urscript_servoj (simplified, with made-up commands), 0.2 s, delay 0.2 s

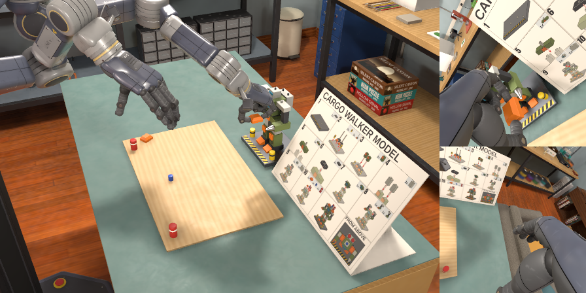R joints -66 83 51 102 -71 -97 -26, 483 -61 411, 0 0 -100, 100 0 0, 96, tips 15 -12 123, 21 106 124, 4 106 125, -13 107 122, -28 104 102. L joints 31 87 -105 61 54 -76 72, 639 319 183, -16 21 -97, -81 -59 0, 18, tips 17 -24 106, 18 -69 108, 7 -45 63, -10 -43 56, -22 -41 51. Torso joints 698. Base. Camera 828 -809 914, -20 78 -59, 97 25 -1
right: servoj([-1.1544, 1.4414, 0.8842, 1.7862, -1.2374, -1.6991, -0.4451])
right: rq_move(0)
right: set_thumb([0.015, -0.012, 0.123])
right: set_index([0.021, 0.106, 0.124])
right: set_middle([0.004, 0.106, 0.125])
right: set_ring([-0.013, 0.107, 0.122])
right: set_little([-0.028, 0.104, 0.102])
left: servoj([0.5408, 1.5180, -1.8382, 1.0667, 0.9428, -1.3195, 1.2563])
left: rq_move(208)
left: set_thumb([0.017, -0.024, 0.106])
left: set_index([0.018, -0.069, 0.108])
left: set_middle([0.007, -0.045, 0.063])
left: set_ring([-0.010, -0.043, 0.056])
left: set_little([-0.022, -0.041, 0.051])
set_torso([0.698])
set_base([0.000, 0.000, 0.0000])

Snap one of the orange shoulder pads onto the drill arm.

right: servoj([-1.1534, 1.4419, 0.8842, 1.7867, -1.2375, -1.6997, -0.4464])
left: servoj([0.5221, 1.5455, -1.7459, 0.7324, 1.0019, -1.2173, 0.9390])
left: rq_move(249)
left: set_thumb([0.017, -0.028, 0.105])
left: set_index([0.017, -0.063, 0.106])
left: set_ring([-0.011, -0.043, 0.056])
left: set_little([-0.021, -0.041, 0.051])
